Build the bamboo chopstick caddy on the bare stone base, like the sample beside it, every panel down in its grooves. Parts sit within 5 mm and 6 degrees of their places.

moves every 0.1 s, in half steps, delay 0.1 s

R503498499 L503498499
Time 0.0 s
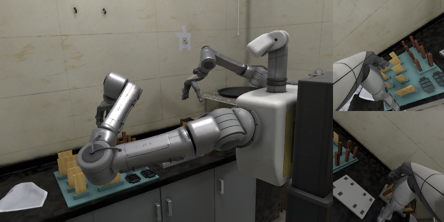C514 R530574612500600500437500578104t509490633i525612635m507613635r489613631e626551616 L436584529500600500563500423104t509510633i525388635m506387635r489387631e446580434

Li499500500m500502500
Li497500500m499521498r500511501
Li494500500m499547484r499545493
Li493500500m500557458r499563468
Lm501539455r500551443
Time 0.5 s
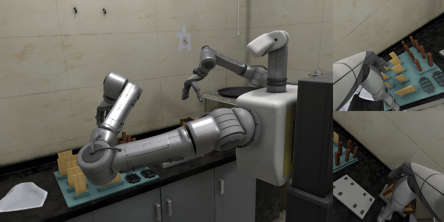C514 R530574612500600500437500578104t509490633i525612635m507613635r489613631e625551616 L436584529500600500563500423087t509510633i520388635m505426625r488421628e446580434

Lm501515469r500522451
Lr501503475
Lm500501493
hold
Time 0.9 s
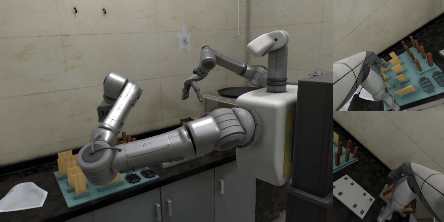C514 R530574612500600500437500578104t509490633i525612635m507613635r489613631e625551616 L436584529500600500563500423073t509510633i517389635m506453584r488457572e446580434

Lr501500499
R503494499
R503490499e498494499 Le502498501
R503484499e500486500
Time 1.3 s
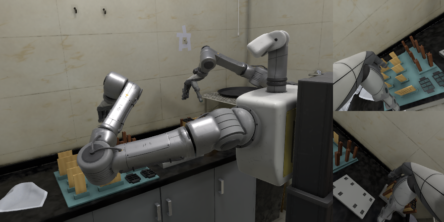C514 R530574612500600500437500578104t509490633i525612635m507613635r489613631e625550616 L436584529500600500563500423072t509510633i517389635m506453581r489457571e446580434

R503480499e498484499 L503500499e503494499
R503478499e497482501 Le503494497
R503472499e497476501 Le506490496
R503470499e497472501 Le506488496
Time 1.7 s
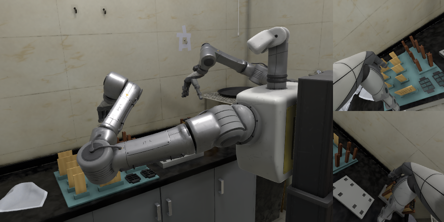C514 R530570612500600500437500578104t509490633i525612635m507613635r489613631e625546616 L436584529500600500563500423072t509510633i517389635m506453581r490457571e447578432

R503466499e498470499 Le506488496
R503464499e498468499 Le506488496
R503460499e498464499 Le506484494
R503458499e497462501 Le506484494
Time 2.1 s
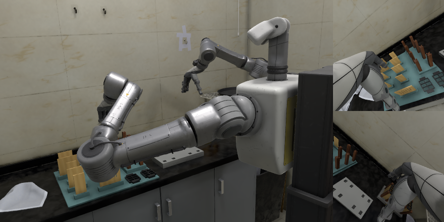C514 R530562612500600500437500578104t509490633i525612635m507613635r489613631e625538616 L436584529500600500563500423072t509510633i517389635m506453581r490457571e448575430

R503456499e497462501 Le508486494
R503454499e497460501 Le508484494
R503454499e497460501 Le508482494
R503454499e498460499 Le508484494
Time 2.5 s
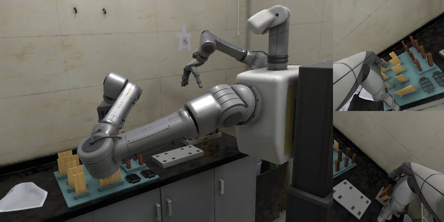C514 R530553612500600500437500578104t509490633i525612635m507613635r489613631e625529616 L436584529500600500563500423072t509510633i517389635m506453581r490457571e450571428

R502452501e496460499 Le510484497
R503454499e498460499 Le510484497
R503458499e498462499 Le510482497
R504458499e498462499 Le510482497
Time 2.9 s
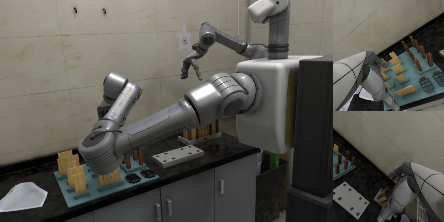C514 R530544612500600500437500578104t509490633i525612635m507613635r489613631e625522616 L436584529500600500563500423072t509510633i517389635m506453581r490457571e452568427

R504458499e498462499 Le510482497
R503460499e497464501 Le510484497
R503462499e497466501 Le510484497
R503464499e497466501 L503496499e511482500
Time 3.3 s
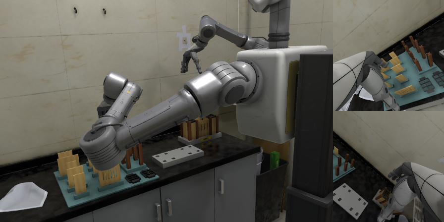C514 R530535612500600500437500578104t509490633i525612635m507613635r489613631e625512616 L436584529500600500563500423072t509510633i517389635m506453581r490457571e454563425

R503468499e499466502 Le511480500
R503470499e499470502 Le511482500
R503474499e498476499 Le508488501
R503478499e498482499 Le506492502
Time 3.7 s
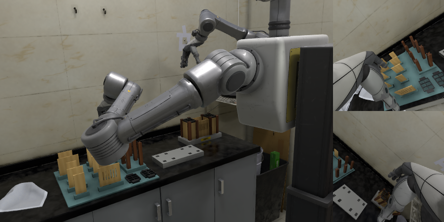C514 R530529612500600500437500578104t509490633i525612635m507613635r489613631e625506616 L436584529500600500563500423072t509510633i517389635m506453581r490457571e456560424

R503482499e500484500
R503486499
R503490499e497496501 Le501496504
hold
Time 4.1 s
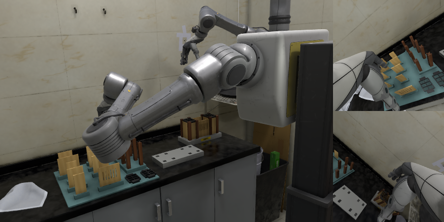C514 R530526612500600500437500578104t509490633i525612635m507613635r489613631e626502616 L436584529500600500563500423072t509510633i517389635m506453581r490457571e457558423

hold
hold
hold
B501501499
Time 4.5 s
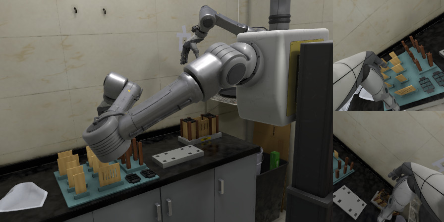C514 R530525612500600500437500578104t509490633i525612635m507613635r489613631e626502616 L436584529500600500563500423072t509510633i517389635m506453581r490457571e457558423

L503496499 B507508492
B518519481
B528530470
B534536465
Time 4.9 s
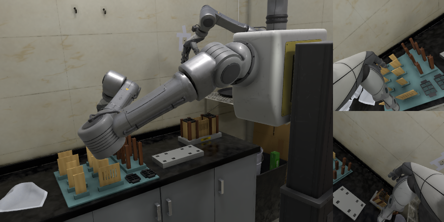C514 R530525616500600500441500581104t509490633i525612635m507613635r489613631e623502616 L431583538499600500559500419072t509510633i517389635m506453581r490457571e446558432

B535537464
B531532469
B521522478
B509510490
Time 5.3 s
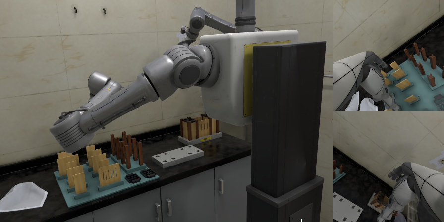C514 R521526623501600500448501585104t509490633i525612635m507613635r489613631e619502615 L417585554501600500552499415072t509510633i517389635m506453581r490457571e428558445

hold
hold
hold
hold
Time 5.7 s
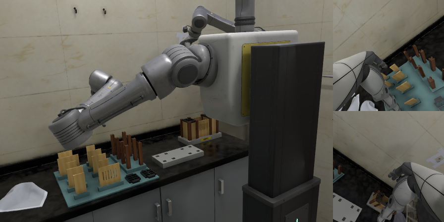C514 R525525623500600500449500586104t509490633i525612635m507613635r489613631e619502614 L419583554500600500551500414072t509510633i517389635m506453581r490457571e424558447

hold
hold
hold
hold
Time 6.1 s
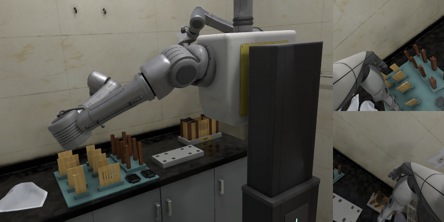C514 R523525624501600500449501586104t509490633i525612635m507613635r489613631e618502614 L417584555500600500552500414072t509510633i517389635m506453581r490457571e424558448

hold
hold
R519500511 L506508519t501495501i500504501
R543500523500502500500 L511516542t501491501i499507501
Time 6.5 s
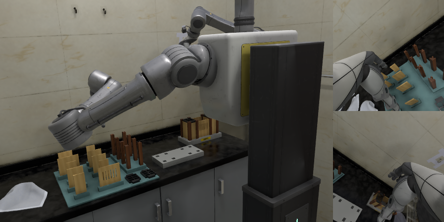C514 R524525624500600500449500586104t509490633i525612635m507613635r489613631e620502614 L418584556500600500552500414070t509509633i517391635m506453581r490457571e424558449

R565498538 L519526568t502489500i500509500
R579498547500504500500 L524534589t502490500i500505499
R584498550500506500500 L526540602t502491500i500504498
R585498549500506500500 L526542607t502490500i500505499
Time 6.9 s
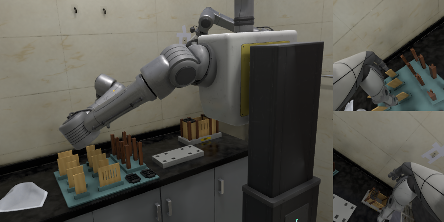C514 R539525634500600500451500587104t509490633i525612635m507613635r489613631e634502612 L422592574501600499552499414051t511495634i516402636m506453581r490457571e428564467

R583498548500504500500 L525544606t502490500i500507500
R581498547500506500500 L525544606t502489500i500509500
R581498547500506500500 L525544606t502490500i500510500
R581498547502506501500 L525544604t502491500i500511500
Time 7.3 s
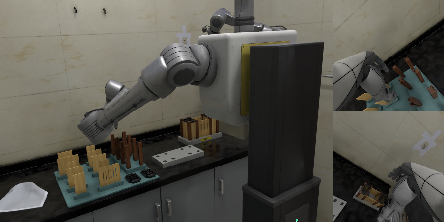C514 R556525645500600499455501589104t509490633i525612635m507613635r489613631e649502606 L426602597501600499552498414032t513482634i516413635m506453581r490457571e436568488

R583498548502506501500 L524542602t501493500i500511500
R582498545500506500500 L522538595t501494500i500511500
R581496547500506500500 L517528572t501495500i500505500
R579496547 L511520548t500499500i499504500
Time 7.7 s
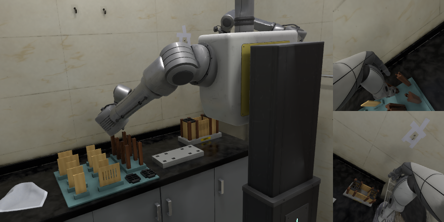C514 R572525654500600500458500591104t509490633i525612635m507613635r489613631e659501601 L431609615501600499551498414019t514474634i517424636m506453580r490457571e444567503

R578498544501504498500 L503510522t500502500i500502500
R576498543501506498500 Lt500494499i501510498m500500499r500500499
R562496534 Lt500499500i500501500m500499500r499500500
R545496524502502501500 Lt500498500i500502500
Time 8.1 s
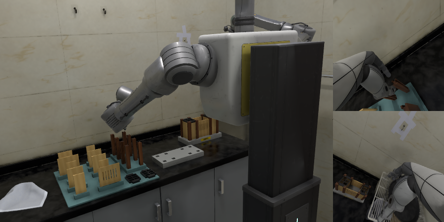C514 R588525665500600499461501592104t509490633i525612635m507613635r489613631e667500595 L431611620500600499552499414013t515471634i517431635m506453580r490457571e448567509

R523498512 Lt500501501i499496501r500500501
R508498503
hold
hold
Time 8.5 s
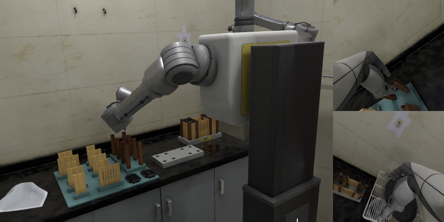C514 R593525668500600500461500592104t509490633i525612635m507613635r489613631e669499593 L431611620500600500552500414016t515472635i516427636m506453580r489457572e448567509

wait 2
R499496496
R498496493 L499496496
hold
R498496495
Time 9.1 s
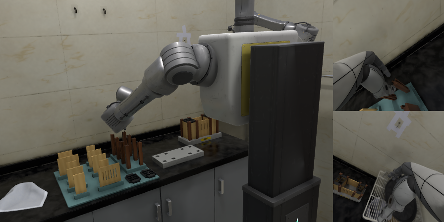C514 R593525667500600500461500592104t509490633i525612635m507613635r489613631e669499593 L431611620500600500552500414016t515472635i516427636m506453580r489457572e448567509

hold
hold
L500516500
L499534504502502501500t501497500i500503500
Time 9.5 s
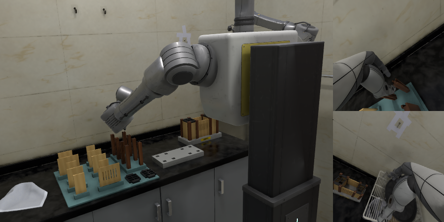C514 R592525667500600500461500592104t509490633i525612635m507613635r489613631e669499594 L431612620500600500552500414016t515472635i516427636m506453580r489457572e448567509

L497548501t501493500i500506500
L499550497i500507500e514510507
L501532496t501495500i500507500e508504507
L499508497t501495500i501507500
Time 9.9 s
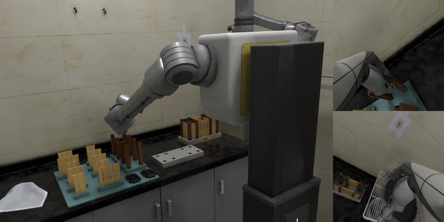C514 R592525667500600500461500592104t509490633i525612635m507613635r489613631e669499594 L431622621500600500551500414006t516465635i517433636m506453580r489457572e450569509

Lt500497499i500504499
Lt501491497i502509497m500500498r500500498
Lt501486495i502514495m500500496r500500497
Lt501485495i502514495r500500497
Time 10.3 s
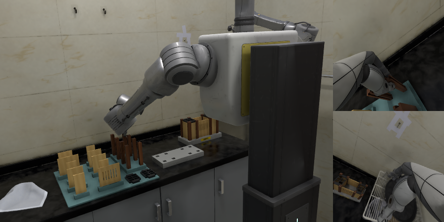C514 R592525667500600500461500592104t509490633i525612635m507613635r489613631e669499593 L431622621500600500551500414004t516465634i517435636m506452579r489457570e450569509

L501494496t501485496m500500497r500500497
L501474496t501486496m500500497r500500497
L503454497t501486495m500500497r500500497
L523452493t501485495m500500497r500500497
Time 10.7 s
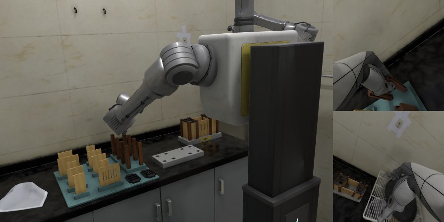C514 R592525667500600500461500592104t509490633i525612635m507613635r489613631e669499593 L431617621500600501551501414004t516464634i517436636m507452575r489457566e449568509

L551462488t501486495m500500497r500499497
L586478479t501486496m500500497r500499497
L613488474t501486496m500500497r500499497
L628496473t501486496m500500497r500499498
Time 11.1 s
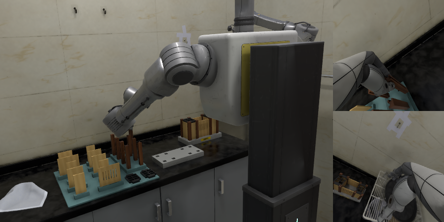C514 R592525667500600500461500592104t509490633i525612635m507613635r489613631e669499593 L445612618500600501551501414004t516464634i517436636m507452571r489456562e450570507

L631496471t501486496m500500497r500499499e539532505
L635498471500500500500t501486496r500498499e544530509
L633498472t501486496e551530511
L631496471t501486496e558528516
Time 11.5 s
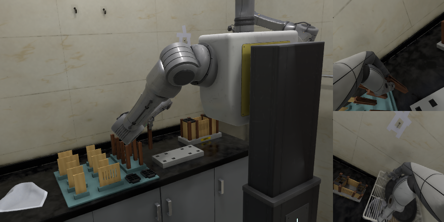C514 R592525667500600500461500592104t509490633i525612635m507613635r489613631e669499594 L476611612499600502551502414004t516464634i517436636m507452568r489453560e460580507

L633496470t501486495e561526519
L633496470t501486495e565524520
L631496471t501486496e571522522
L626496474500500500500t501486496e572518523
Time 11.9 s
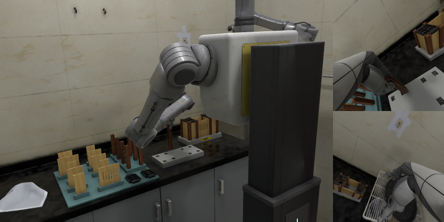C514 R593525667500600500461500592104t509490633i525612635m507613635r489613631e669499594 L500611608499600502551502414004t516464634i517436636m507452568r489453560e470584510

L617498475t501486496e569514522
L588502480t501486496e554508515
L558508484t501486496e537506509
L527518490t501486496
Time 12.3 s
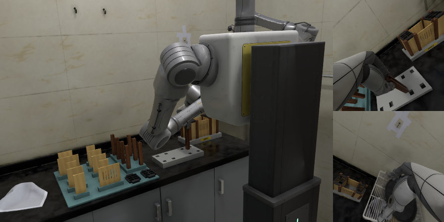C514 R593525667500600500461500592104t509490633i525612635m507613635r489613631e669499594 L523612603499600502551502414004t516464634i517436636m507452568r489453560e485588513

L508520496t501486496
L499512497t501486496
L499504497501500498500t501486496
Lt501486496
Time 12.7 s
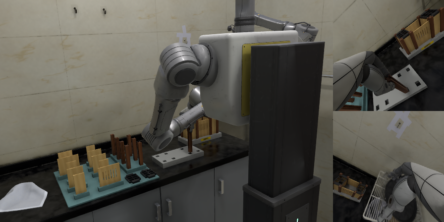C514 R592525667500600500461500592104t509490633i525612635m507613635r489613631e669499594 L525615603499600501551502414004t516464634i517436636m507452568r489453560e486589512

Lt501486496
Lt501486496
L497500501t501486496
L499504504500502500500t501486496
L499508502t501486496
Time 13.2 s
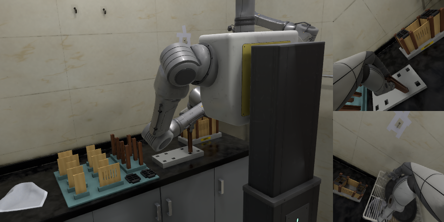C514 R593525667500600500461500592104t509490633i525612635m507613635r489613631e669499594 L524615603500600502551502414004t516464634i517436636m507452568r489453560e486589512

L500512500t501486496
L499516497t501486496
L499522496t501486496
L499524497t501486496
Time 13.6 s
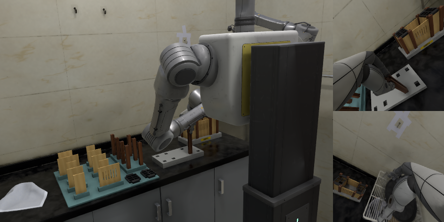C514 R592525667500600500461500592104t509490633i525612635m507613635r489613631e669499594 L525618604500600501551501414004t516464634i517436636m507452568r489453560e486590512

L499520497t501486496
L499510497t501486496
L499504497t501486496
Lt501486496
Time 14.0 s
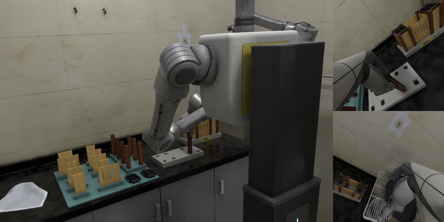C514 R592525667500600500461500592104t509490633i525612635m507613635r489613631e669499594 L524622604500600501551501414004t516464634i517436636m507452568r489453560e486591510

Lt501486496
Lt501489497i502511497
Lt500496499i500504499
L501500498t500501500i500499500
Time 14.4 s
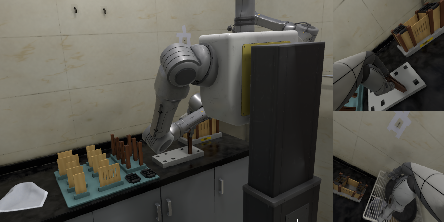C514 R592525667500600500461500592104t509490633i525612635m507613635r489613631e669499594 L524623604500600501551501414005t516464634i517435636m507452568r489453560e486591510

hold
L499498496t500501500
L499496496t500501500i500499500
L499494497t500503500i500497500
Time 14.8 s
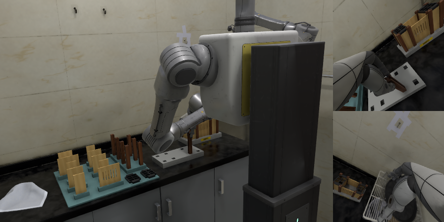C514 R592525667500600500461500592104t509490633i525612635m507613635r489613631e669499594 L524623604500600501551501414007t516467635i517434636m507452568r489453560e486591510

L499492497t499506499i499492499m500500502r500501503
L499490497t499505500m500500505r500503506
L499476497i500496500m500501504r500503507
L496462499m500501507r500502507e495486515
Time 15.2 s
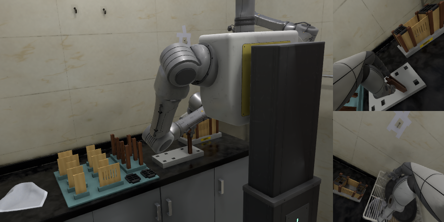C514 R592525667500600500461500592104t509490633i525612635m507613635r489613631e669499594 L524620604500600501551501414017t515472634i516426635m507452572r489456566e486590511

L484458499i500501500m500500505e485484514
L465462498t500499500m500499504r500500503
L435474498m500500502
L404486501m500500502
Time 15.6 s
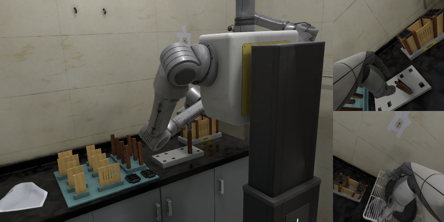C514 R593525667500600500461500592104t509490633i525612635m507613635r489613631e669499594 L517613604500600501551501414016t515472634i516427635m507453577r489457571e481588511

L387494501m500500502e431486478
L379496500m500500502e428482475
L379496502500500500500e433480474
L379496502e437478474
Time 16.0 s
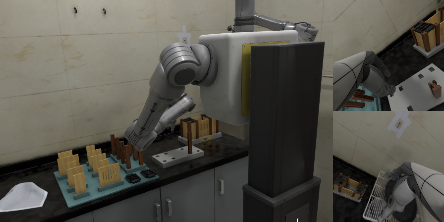C514 R592525667500600500461500592104t509490633i525612635m507613635r489613631e669499594 L492612605500600501550501414015t515472634i516427635m507453580r489457571e466585505

L379496500e441478475
L379496500500500500500e445476476
L379496500e448472480
L379496502e451470483
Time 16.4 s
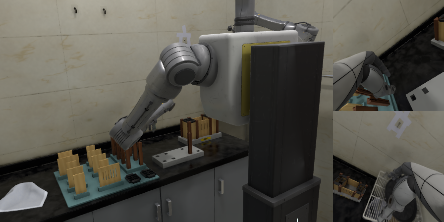C514 R592525667500600500461500592104t509490633i525612635m507613635r489613631e669499594 L469612605500600500550500414015t515472634i516427635m507453580r489457571e456582501

L384496500500498500500e457472485
L392496499e463472489
L415496500
L441496499
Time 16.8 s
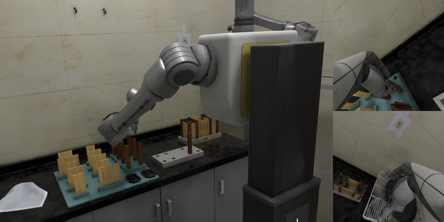C514 R592525667500600500461500592104t509490633i525612635m507613635r489613631e669499594 L445611606500600500551500414015t515472634i516427635m507453580r489457571e446575496

L471498498
hold
L501498498
hold
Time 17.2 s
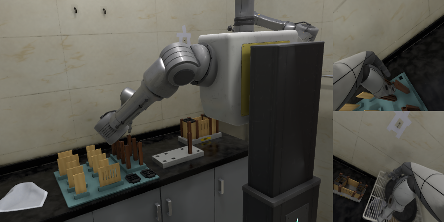C514 R592525667500600500461500592104t509490633i525612635m507613635r489613631e669499593 L440611606500600500551500414015t515472634i516427635m507453580r489457571e444573496

L499502496
L501516496500498500500
L501532498t501498500i500502500
L501546498500498500500t501494500i500505500
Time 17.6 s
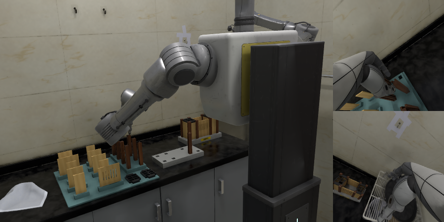C514 R592525667500600500461500592104t509490633i525612635m507613635r489613631e669499594 L440614606500600500552500414015t515471634i516427635m507453580r489457571e445574495

L499550497
L499534496t501495500i500505500
Lt501495500i501505500
Lt501496500i501505500
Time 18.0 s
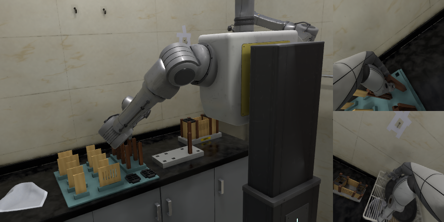C514 R592525667500600500461500592104t509490633i525612635m507613635r489613631e669499594 L440622606500600500552500415005t516465635i517433636m507453580r489457571e447577495

Lt500498499i500503499
Lt501493497i501508497m500500499r500500499
Lt501487496i501512496m500500496r500500497
L499494497t501485496i502513496
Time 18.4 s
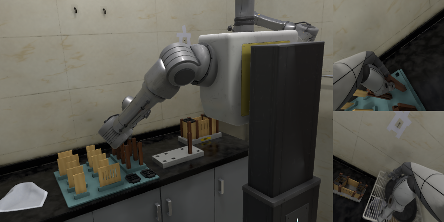C514 R592525667500600500461500592104t509490633i525612635m507613635r489613631e669499594 L440622606500600500552500415004t516464634i517435635m507453578r489457570e447577495

L499476497t501486496m500500497r500500497
L503456499t501487496i502513496m500500497r500500497
L522444499t501487496m500500497r500500497
L545444499t501487496m500500497r500500497
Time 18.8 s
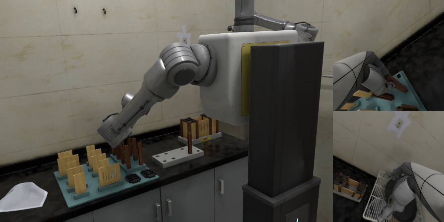C514 R592525667500600500461500592104t509490633i525612635m507613635r489613631e669499594 L442615606500600500552500415003t516463634i517434635m507453574r489457566e446576496

L576446501t501487496m500500497r500499497e512494527
L601448503t501487496m500500497r500499497e523498538
L613450503t501487496m500500497e534502543
L616452502t501487496m500500497r500499498e540504548
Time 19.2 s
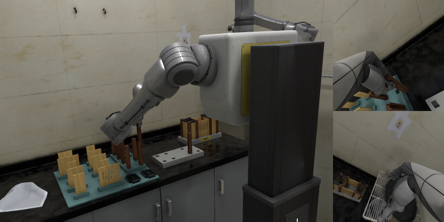C514 R593525667500600500461500592104t509490633i525612635m507613635r489613631e669499594 L461604607500600501552501415003t516463634i517434635m507452570r489456562e450576502

L616450502t501487496m500499498e545500552
L616450502500502500500t501487496m500499498r500499499e550496556
L616450502t501487496r500498499e556494558
L618452503t501487496e561492562
